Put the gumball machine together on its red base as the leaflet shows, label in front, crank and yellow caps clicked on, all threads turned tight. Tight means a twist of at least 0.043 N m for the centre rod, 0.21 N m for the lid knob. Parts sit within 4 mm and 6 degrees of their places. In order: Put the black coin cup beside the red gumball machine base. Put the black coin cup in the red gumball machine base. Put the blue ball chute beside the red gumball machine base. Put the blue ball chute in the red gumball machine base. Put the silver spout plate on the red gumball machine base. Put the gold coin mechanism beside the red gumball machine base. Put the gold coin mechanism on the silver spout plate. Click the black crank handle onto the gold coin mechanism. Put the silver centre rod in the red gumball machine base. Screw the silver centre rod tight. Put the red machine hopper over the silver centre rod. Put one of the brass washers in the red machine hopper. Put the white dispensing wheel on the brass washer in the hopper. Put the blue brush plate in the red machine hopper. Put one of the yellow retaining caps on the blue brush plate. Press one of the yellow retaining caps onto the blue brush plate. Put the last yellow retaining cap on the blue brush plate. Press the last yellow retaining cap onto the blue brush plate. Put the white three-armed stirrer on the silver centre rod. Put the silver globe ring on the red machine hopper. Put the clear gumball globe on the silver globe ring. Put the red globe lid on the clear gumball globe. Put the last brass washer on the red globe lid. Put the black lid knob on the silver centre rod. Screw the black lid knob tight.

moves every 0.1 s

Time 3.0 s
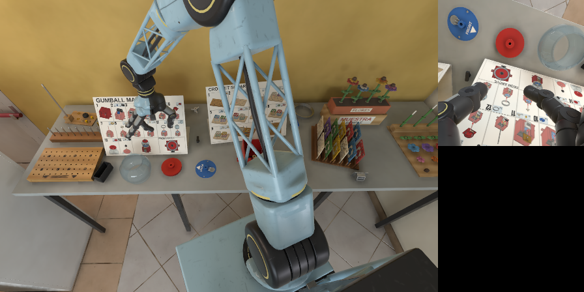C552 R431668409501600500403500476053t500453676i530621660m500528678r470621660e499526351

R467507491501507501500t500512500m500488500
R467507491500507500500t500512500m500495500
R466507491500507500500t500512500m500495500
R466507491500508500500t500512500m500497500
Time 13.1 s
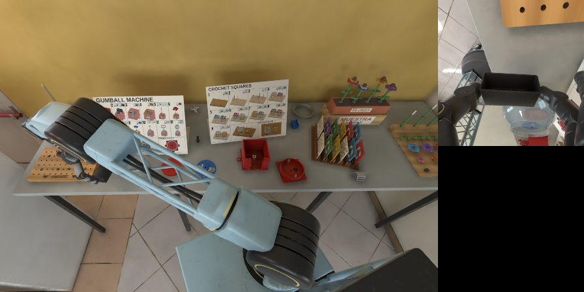C552 R366702379543589487510510599085t500444676i530601674m500552678r470601674e424588333

R531447512482471497500
R543453511481471496500
R552461512480471496500i500498501r500499500
R557468511479471497500
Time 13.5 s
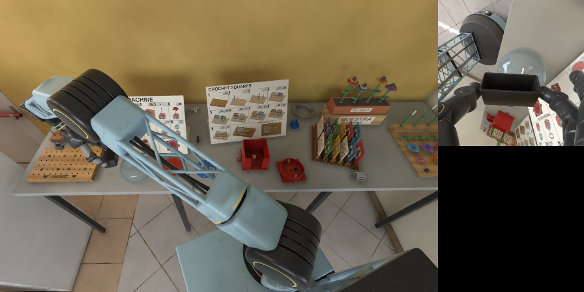C552 R381682384552584485470535589085t500444676i530596675m500552678r470597676e433573338

R561475510478472497500
R563480509478472497500t500508499r500498501
R565485509477473497500
R566489508476474497500
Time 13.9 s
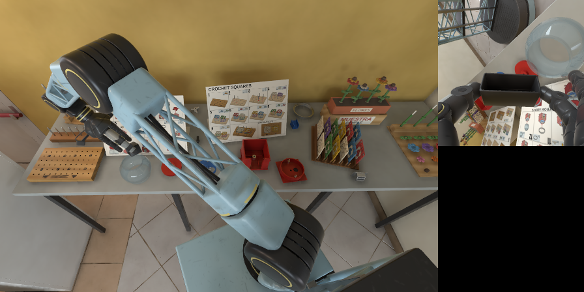C552 R407674387561577482441559556085t500444676i530595676m500552678r470595676e446559343

R567494507476475498500
R567497506475475498500
R567502505474476498500
R566507504473476498500
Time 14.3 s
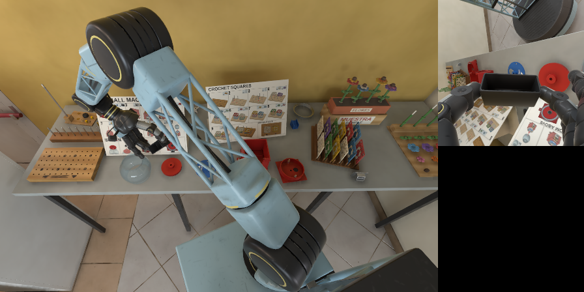C552 R434672389569569479431571509085t500444676i530595676m500552678r470595677e458550350

R565514504473477499500
R564519502473478499500
R562525501472479499500
R560530500471480499500
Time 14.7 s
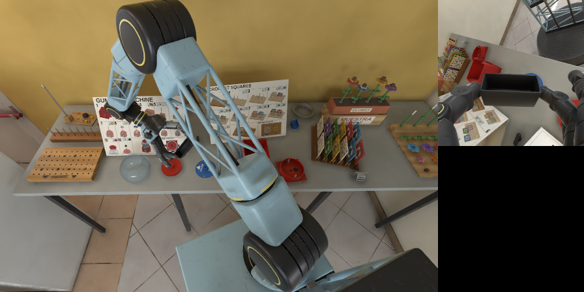C552 R460679390576560477436566459085t500444676i530595676m500552678r470595677e468550359

R557536499471481500500
R554540499471481500500
R549543498470482501500
R545545498470484501500e515538536
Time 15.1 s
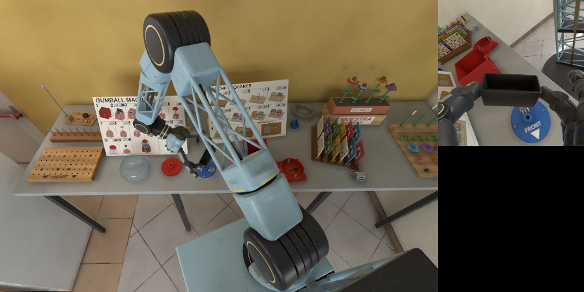C552 R483695389583550475453539421085t500444676i530595676m500552678r470595677e474561372

R540543499473486501500e514539533
R534540499477488501500e510538527
R525533499481490501500e508532521
R518526500485492501500
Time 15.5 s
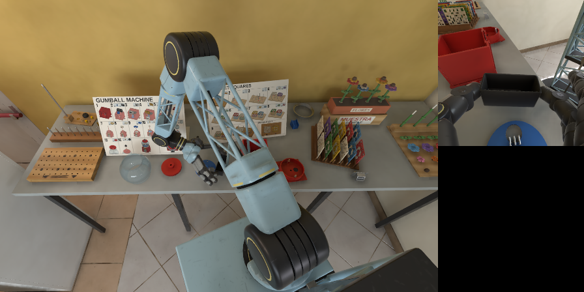C552 R497711389587542474468507406085t500444676i530595676m500552678r470595677e479576384

R511515501492496501500
hold
R500500499500500500500
hold
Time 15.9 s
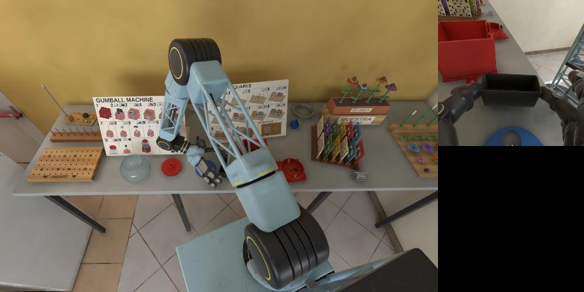C552 R500715389588541474471500404085t500444676i530595676m500552678r470595677e480580387

hold
R501504501
R502510502501500501500
R502512502
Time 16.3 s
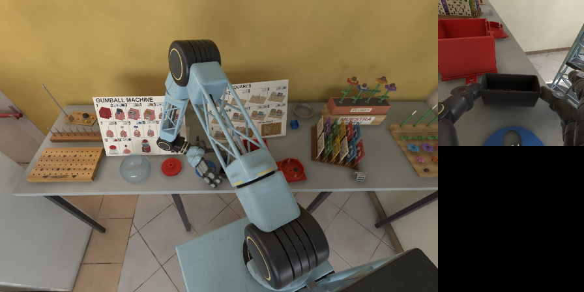C552 R500717389587541474471500404085t500444676i530595676m500552678r470595677e480582387

R501509501
R500505500
hold
hold
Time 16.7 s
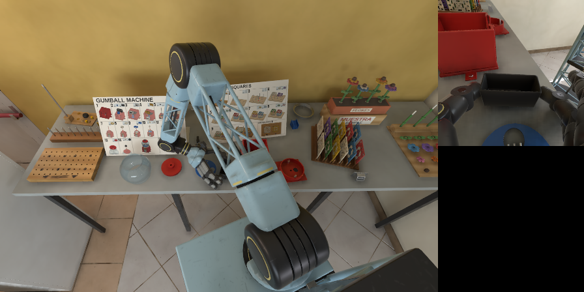C552 R501719389587541474471499404085t500444676i530595676m500552678r470595677e480584388

hold
R500500500500500500500
hold
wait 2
Rt500505500m500492500
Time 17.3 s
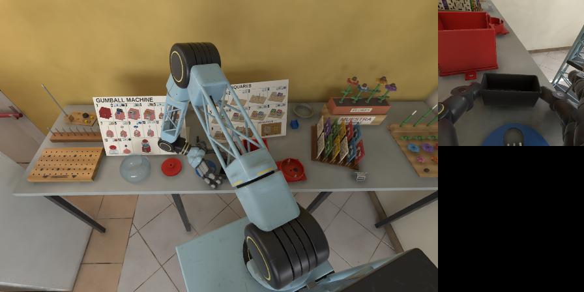C552 R501719389587541474472499404085t500444676i530595676m500552678r470594677e480584388

Rt500501500m500499500
R500498500t500499500m500501500
R500493500
R501488499501501499500
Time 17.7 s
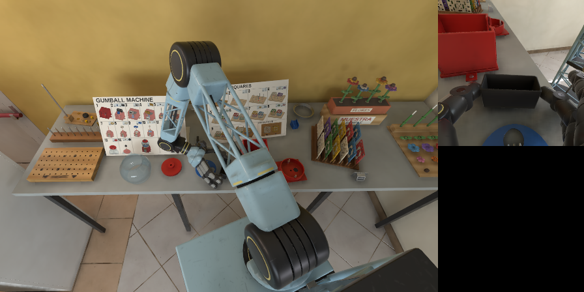C552 R501718389587541474471499404088t500443676i530595676m500554678r470594677e480583388

R501483499
R500480500
R500479501m500499500
R500483500500500500500
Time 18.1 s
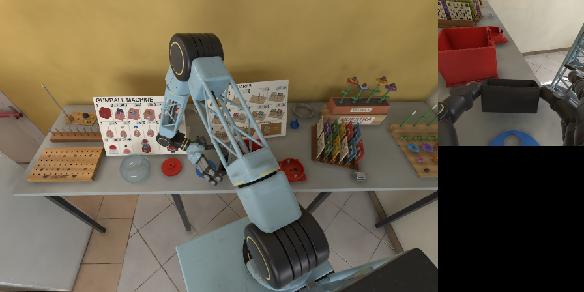C552 R501710389587541473471500404089t500442676i530595676m500554678r470594677e482576386

R500490500m500498500
hold
R500500500t500501500
hold
